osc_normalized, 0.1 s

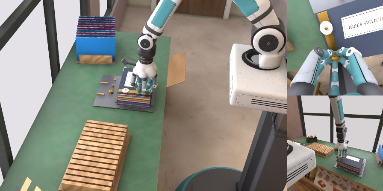R 505 -29 98, 0 0 -100, -90 -43 0, 19, tips 0 -18 146, 18 -6 146, 10 14 146, -10 14 146, -17 -5 146. Base. Camera 323 1270 1076, 11 -78 -61, -98 -18 6

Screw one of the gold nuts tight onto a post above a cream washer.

[0.000, 0.000, 0.000, -0.003, -0.001, 0.308, 0.74, 0.000, -0.006, 0.000, 0.011, -0.006, 0.002, 0.000, 0.000, 0.000, 0.000, 0.000, 0.000, -0.013, -0.006, 0.003, 0.000, 0.000, 0.000]
